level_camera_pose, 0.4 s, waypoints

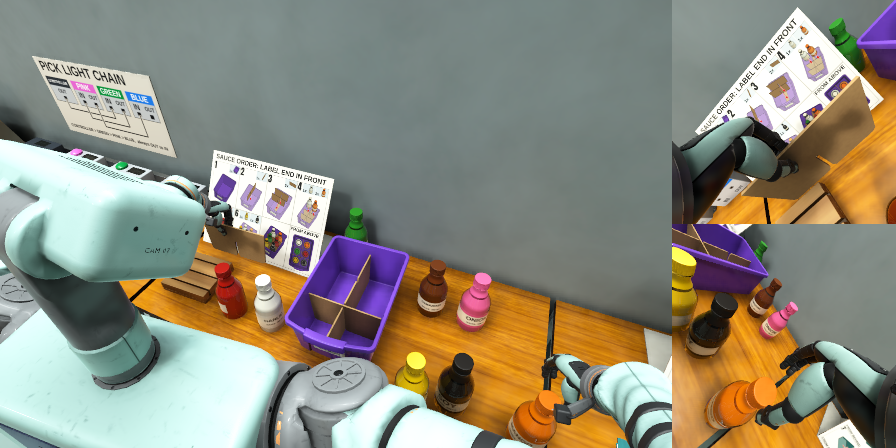R 358 662 315, 0 100 -1, 10 1 100, 58, tips 13 4 105, 18 74 106, 3 74 106. L -314 661 763, 0 100 0, -38 0 -93, 0, tips 13 -33 105, 19 -45 105, 4 -46 105. Base. Camera 854, -2 65 76, 100 3 0
R590665329500600499510501600058t500500500i500500500m500500500 L421665441500600500462500407000t500500500i500500500m500500500 B500500500

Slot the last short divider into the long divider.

R590665329500600500510500600058 L456655432500600501462501407001t502488496i499508497m500505498
